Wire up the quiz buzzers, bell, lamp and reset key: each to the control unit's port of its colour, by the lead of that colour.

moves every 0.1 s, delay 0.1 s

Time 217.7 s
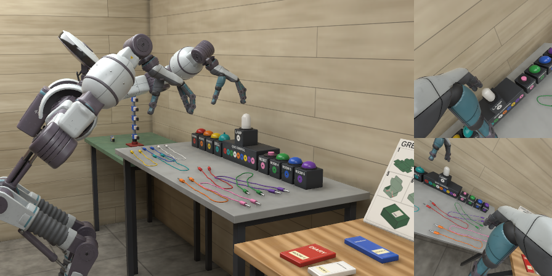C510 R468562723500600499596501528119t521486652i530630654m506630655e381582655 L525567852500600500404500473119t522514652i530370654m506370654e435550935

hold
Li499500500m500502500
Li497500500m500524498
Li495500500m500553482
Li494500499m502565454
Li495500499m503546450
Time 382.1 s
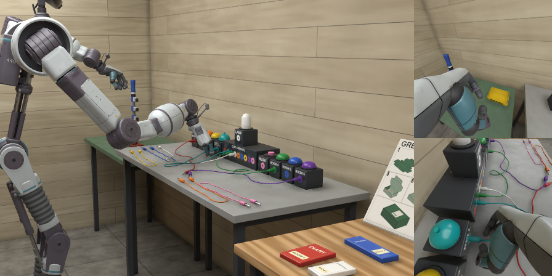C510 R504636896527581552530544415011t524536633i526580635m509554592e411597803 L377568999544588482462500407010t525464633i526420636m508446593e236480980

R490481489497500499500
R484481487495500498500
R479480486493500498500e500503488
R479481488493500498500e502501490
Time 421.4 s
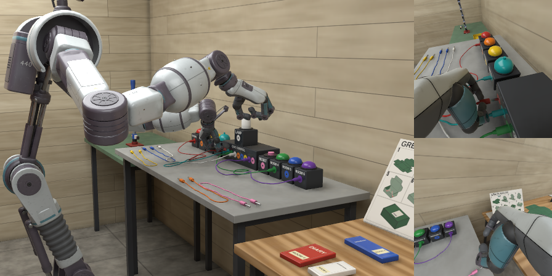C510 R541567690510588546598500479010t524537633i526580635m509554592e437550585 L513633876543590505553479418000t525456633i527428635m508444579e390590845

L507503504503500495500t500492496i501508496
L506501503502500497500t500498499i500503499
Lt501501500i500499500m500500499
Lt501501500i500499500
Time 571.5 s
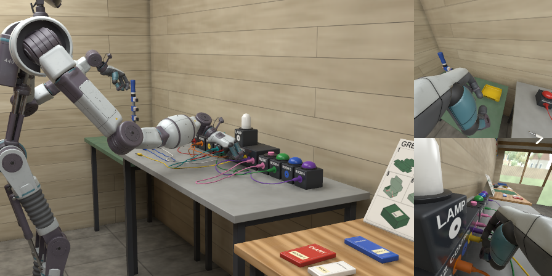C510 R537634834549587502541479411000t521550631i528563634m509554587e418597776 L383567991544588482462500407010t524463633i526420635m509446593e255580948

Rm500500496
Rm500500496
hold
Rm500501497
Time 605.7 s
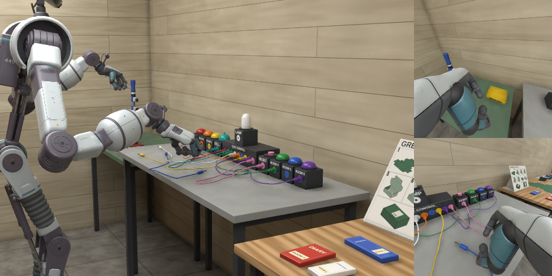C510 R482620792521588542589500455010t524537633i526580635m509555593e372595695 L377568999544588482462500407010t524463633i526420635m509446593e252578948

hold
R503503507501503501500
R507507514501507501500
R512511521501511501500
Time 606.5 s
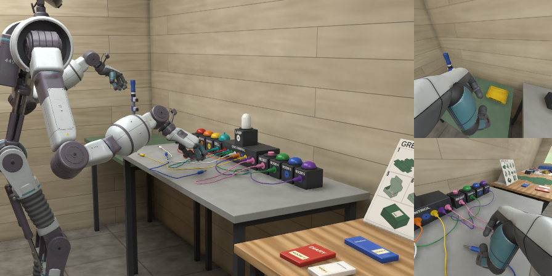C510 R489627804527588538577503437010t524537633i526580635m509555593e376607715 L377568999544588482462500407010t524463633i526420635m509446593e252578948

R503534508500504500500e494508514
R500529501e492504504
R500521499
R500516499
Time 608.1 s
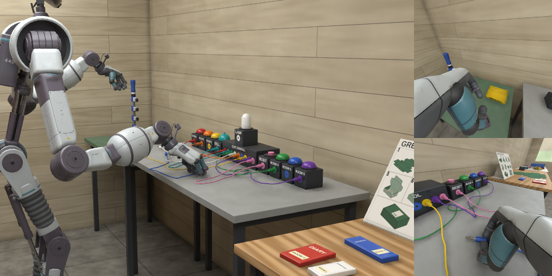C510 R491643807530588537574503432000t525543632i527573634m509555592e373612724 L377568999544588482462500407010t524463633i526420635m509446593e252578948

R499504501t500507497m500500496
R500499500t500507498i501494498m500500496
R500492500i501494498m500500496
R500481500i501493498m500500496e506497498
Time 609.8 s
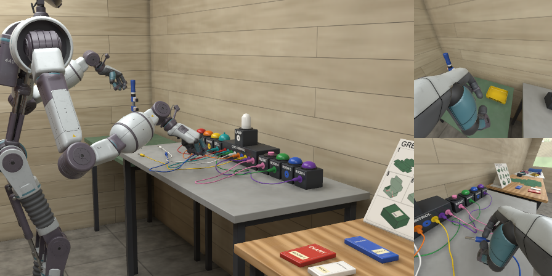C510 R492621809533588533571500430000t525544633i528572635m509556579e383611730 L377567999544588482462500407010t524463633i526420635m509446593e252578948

R525489534496516502500e536502562
R528492539496518502500e539498569
R529498539496518502500t501505498i501495498e536494569
R529509538496517502500t501506497i501495497e530491567
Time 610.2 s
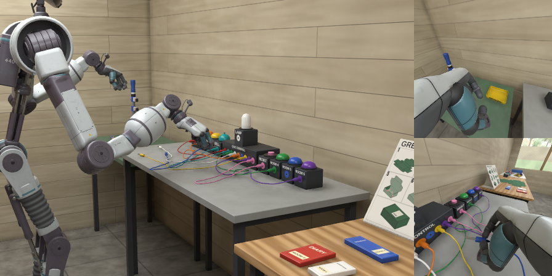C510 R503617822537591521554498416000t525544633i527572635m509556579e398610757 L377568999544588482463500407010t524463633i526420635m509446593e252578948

R530514535497515502500t501507497i501494497e526487561
R527519528498511502500t501508496i501493496e519487547
R524520521498507501500t501509496e514489533
R522521515
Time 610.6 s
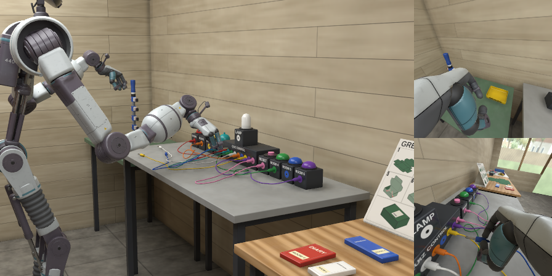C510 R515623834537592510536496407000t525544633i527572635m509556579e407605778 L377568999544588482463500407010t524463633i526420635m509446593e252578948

R521520513i501492497
R519518510
R516515508
R509510504
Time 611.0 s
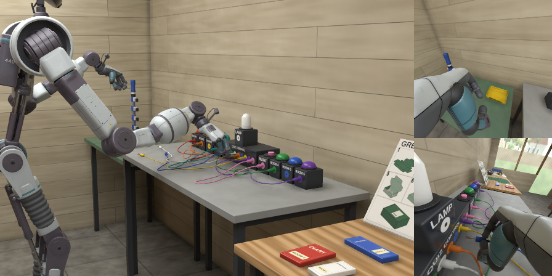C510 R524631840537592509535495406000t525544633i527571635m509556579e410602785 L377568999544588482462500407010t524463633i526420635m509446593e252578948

hold
Rt501508497i501493497
Rt501505498i501496498
Rt501504498i501497498
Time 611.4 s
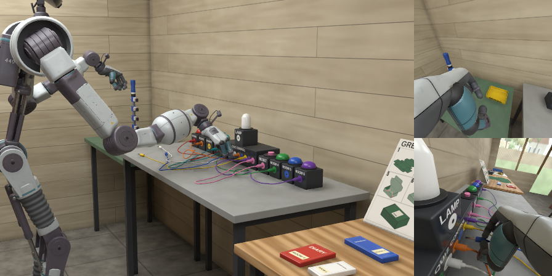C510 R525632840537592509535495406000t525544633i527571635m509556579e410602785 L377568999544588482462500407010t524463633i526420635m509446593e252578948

R501500500
R506500501500499499500
R511499501501498498500
R511499502
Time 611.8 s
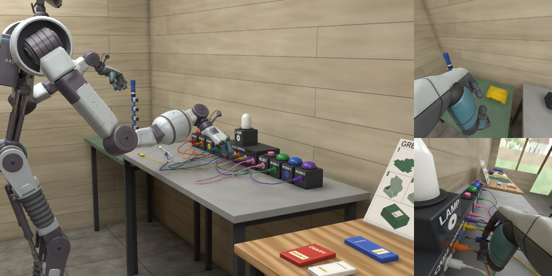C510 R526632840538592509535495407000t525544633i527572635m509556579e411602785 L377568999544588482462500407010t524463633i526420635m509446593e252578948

R509500503
hold
R502500501
hold
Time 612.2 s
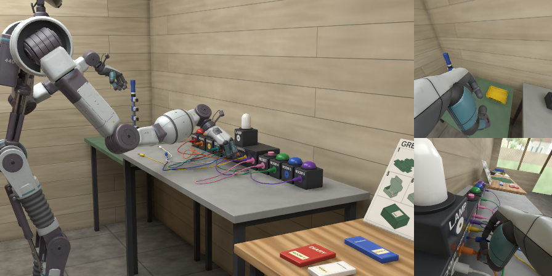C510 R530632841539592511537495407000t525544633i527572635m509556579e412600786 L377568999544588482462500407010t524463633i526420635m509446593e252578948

hold
R503502501501500496500t500505498i500495498m500500501
R505504503502500493500t501509496i501492496
R506505504503500493500t502512494i502489495
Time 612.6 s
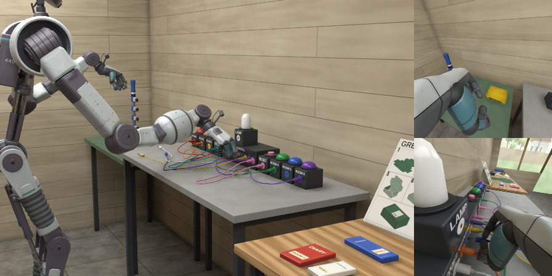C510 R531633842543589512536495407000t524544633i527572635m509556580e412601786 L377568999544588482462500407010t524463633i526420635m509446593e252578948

R507503504502500495500t501512494
R506502503501500497500t502513494i502487494m500500499
R504502502t503515492i503485492
Rt505517491i504482490
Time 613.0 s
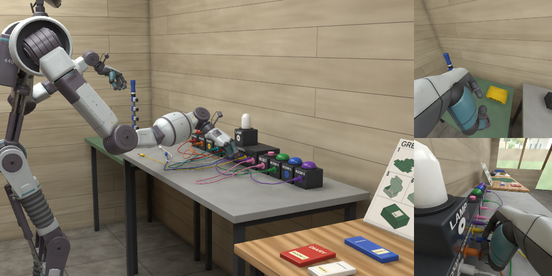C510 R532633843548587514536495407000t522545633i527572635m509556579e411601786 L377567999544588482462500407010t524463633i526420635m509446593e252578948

R503502502500500500500t505520489i504480488
Rt505523487i505477486
R505502502500497500500t505524486i505476485e504498495
R506502502500494500500t506524486
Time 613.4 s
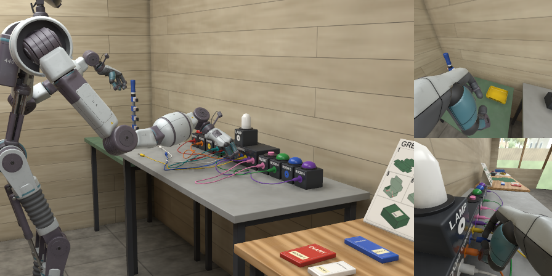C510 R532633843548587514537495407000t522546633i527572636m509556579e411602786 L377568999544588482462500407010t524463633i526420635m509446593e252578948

R507502502500493500500
R506502503500493500500
R506502503t505517490i504483489m500499503
Rt502503497i501496496m500500507
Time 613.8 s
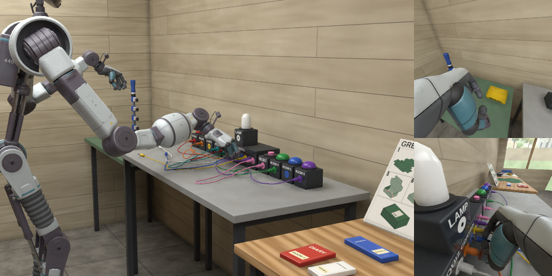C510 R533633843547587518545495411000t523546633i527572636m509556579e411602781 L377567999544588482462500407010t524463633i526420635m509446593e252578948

R506502503500499501500t501492501i499507500m500499512
Rt502490501i499508500m500499510
Rt503490502i499508501m500500506
Rt504490503m500500503
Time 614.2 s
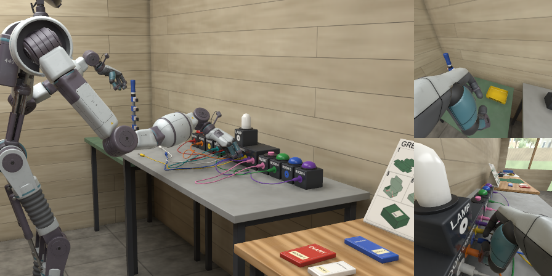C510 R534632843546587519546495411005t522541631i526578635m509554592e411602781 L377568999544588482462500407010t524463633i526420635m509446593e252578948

Rt504491503
R501505502t503491503
R496506499499504500500t502493503
R491506496499506500500e500501498
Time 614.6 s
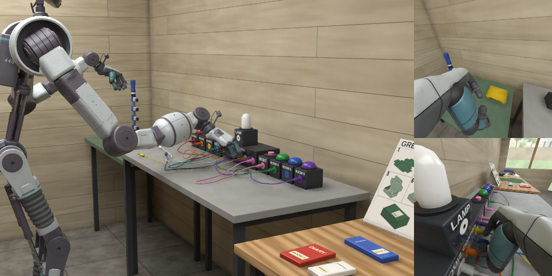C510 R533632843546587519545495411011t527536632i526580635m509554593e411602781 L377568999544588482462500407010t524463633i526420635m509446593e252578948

R488507494499508500500t499495503e502500494
R489506493499507501500t496496502i500499500e502500493
R493504496t496503500i500495500e501500498
Rt496505499e500499499
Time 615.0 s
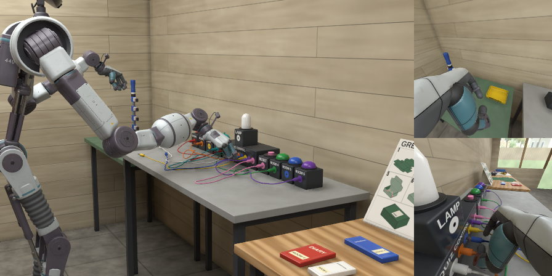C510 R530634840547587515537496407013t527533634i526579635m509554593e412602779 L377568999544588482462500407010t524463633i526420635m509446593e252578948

R499501499499501500500i500495500
Rt499503500i501495500
R499501500t500503500i501495500
Ri501495500
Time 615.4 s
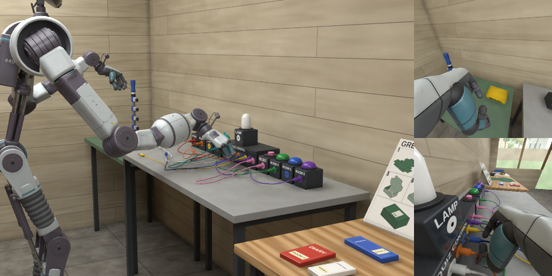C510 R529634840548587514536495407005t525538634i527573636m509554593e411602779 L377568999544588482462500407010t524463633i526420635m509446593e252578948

Rt499504500i500495500
Rt499505500i500495500
Rt500505500i501495500
Rt500505499i501495499
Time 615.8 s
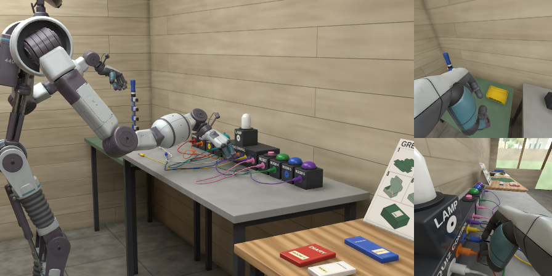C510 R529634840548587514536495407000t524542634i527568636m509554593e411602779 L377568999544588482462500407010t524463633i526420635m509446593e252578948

Rt500505500i501495499
R501500500t500505500i500499500
R504500502t500504498i500496498m500500498
R507501504t501504497i501495497m500500497
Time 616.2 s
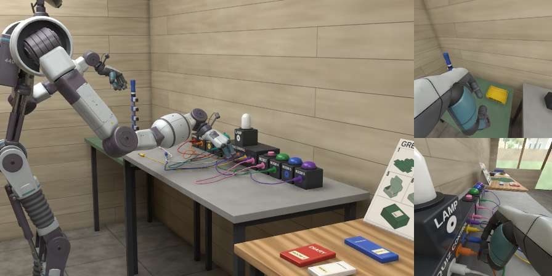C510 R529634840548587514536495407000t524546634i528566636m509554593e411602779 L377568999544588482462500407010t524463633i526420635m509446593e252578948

R509501505
R510500506t501505497i501494497m500500498
R512500507m500500498
R514500508t502506498m500500498
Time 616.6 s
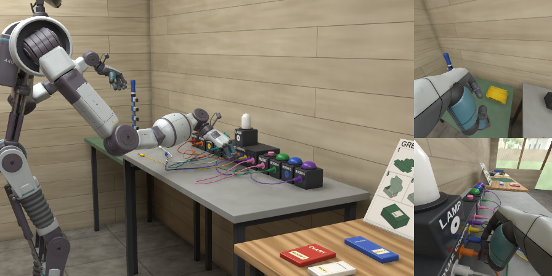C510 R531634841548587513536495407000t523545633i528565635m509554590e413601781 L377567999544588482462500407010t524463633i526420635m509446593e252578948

R514502508t502507497i501493496
R513501507m500500499
R512502507t504505498i501494497m500500499
Rt504503499i501496499
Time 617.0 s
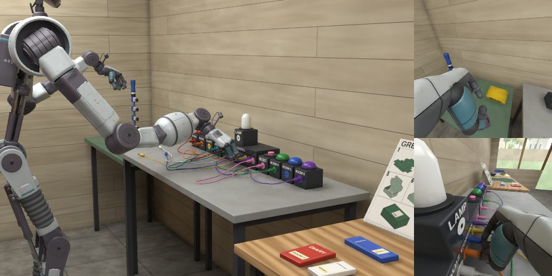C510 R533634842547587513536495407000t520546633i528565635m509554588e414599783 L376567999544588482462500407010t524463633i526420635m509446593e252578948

hold
hold
hold
R509502505m500500501
R505502503
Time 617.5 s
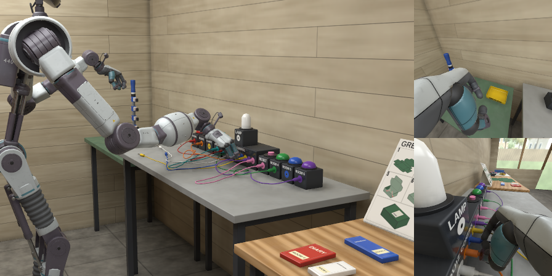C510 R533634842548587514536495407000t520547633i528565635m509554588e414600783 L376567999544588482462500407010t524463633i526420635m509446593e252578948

R502502501i501495498
R500502500t504504498i501494497
R499502501t504505498m500500499
R500502501i501494497
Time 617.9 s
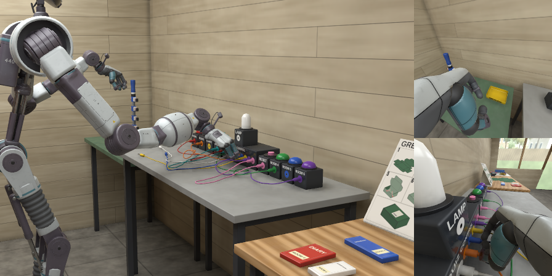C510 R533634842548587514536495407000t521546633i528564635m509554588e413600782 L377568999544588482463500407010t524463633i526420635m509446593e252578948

Rt503502498i500499498m500500501
Rt503495500i499509500m500500503
Rt503491500i498515500m500499504
Rt503490501i498515501m499500503
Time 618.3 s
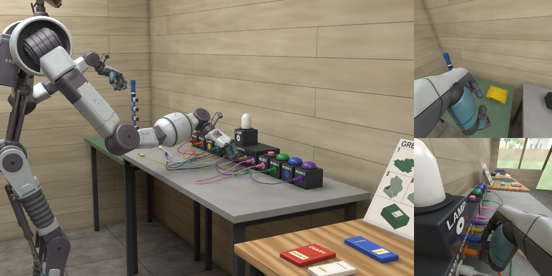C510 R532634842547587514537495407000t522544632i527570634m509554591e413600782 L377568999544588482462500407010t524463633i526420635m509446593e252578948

Rt503490502i498513502m499500502
Rt503491502i499509501
Ri499507501
R500501502t503492503
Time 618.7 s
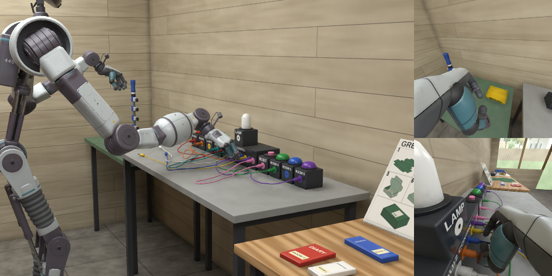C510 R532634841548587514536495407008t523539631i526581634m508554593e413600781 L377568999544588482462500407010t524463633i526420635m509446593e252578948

R498495502
R495488501t503493503i499503502e502499496
R491483498
R486482494500500500500t499501500i500496500
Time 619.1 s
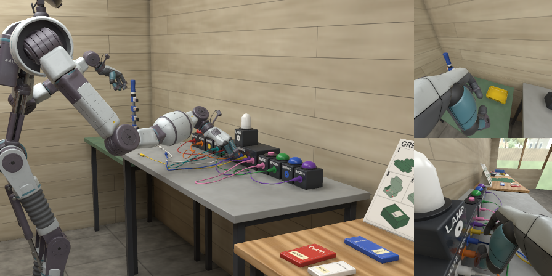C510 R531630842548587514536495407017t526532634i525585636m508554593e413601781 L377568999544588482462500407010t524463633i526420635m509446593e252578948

R480481490501500501500t498504499
R477481488t498505499
R479484489i500498499
R485489493
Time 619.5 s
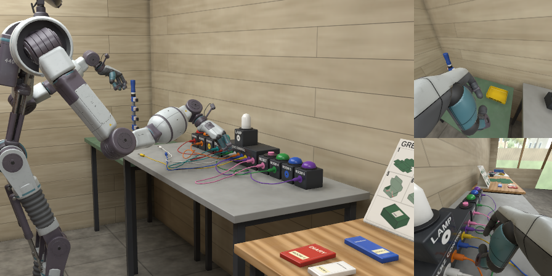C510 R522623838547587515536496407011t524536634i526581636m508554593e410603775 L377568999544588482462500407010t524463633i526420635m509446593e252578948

R492494497
R498498499
R500500499500500500500
hold
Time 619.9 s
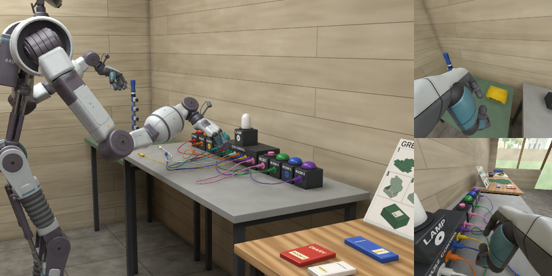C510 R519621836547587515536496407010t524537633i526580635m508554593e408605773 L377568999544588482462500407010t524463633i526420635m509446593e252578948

R500500500
R499500502
R493499509500496500500e499501497
R486498518500491500500e497503494
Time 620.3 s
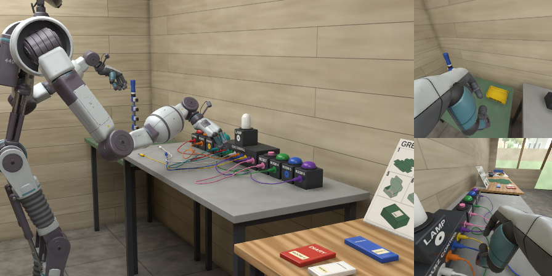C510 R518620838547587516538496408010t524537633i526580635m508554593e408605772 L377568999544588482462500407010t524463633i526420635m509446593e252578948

R478497528501486500500e493505494
R472496536501483501500e491506495
R468495540500481501500e491505495
R467495541500480501500e492505496
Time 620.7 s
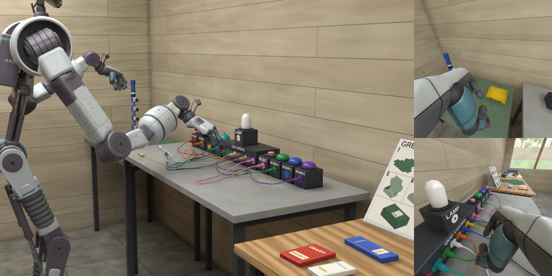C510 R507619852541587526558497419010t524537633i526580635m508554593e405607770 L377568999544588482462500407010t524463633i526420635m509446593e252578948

R468495541501479500500e494504496
R469495542501479501500e495503497
R468495542501480501500e497502500
R468494542501480501500e498501502
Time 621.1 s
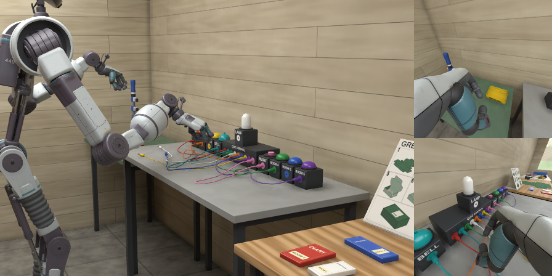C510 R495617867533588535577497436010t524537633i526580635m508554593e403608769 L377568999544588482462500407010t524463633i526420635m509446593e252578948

R468497542501480501500e499501502
R469495542501479500500e500499503
R469495542500479500500e502498505
R469495542500480501500e503498507
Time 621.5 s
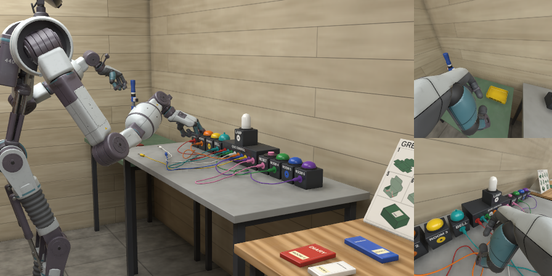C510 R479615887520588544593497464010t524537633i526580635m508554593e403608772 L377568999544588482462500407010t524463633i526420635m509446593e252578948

R468496542501480501500e504498509
R468495543501479501500e505497510
R469497543501479501500e506496512
R469499543500480501500e506495514
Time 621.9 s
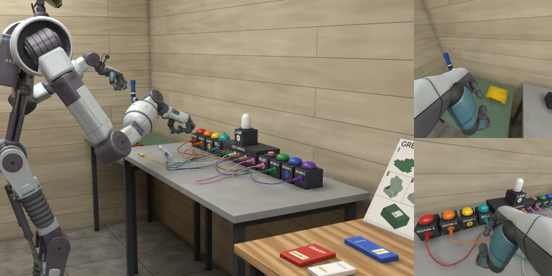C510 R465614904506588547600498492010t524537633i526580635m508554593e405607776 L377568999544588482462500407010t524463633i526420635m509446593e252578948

R469502543500480501500e506495516
R469504544501480501500e505494517
R469509543501480501500e504495517
R471510540501481501500e504494517
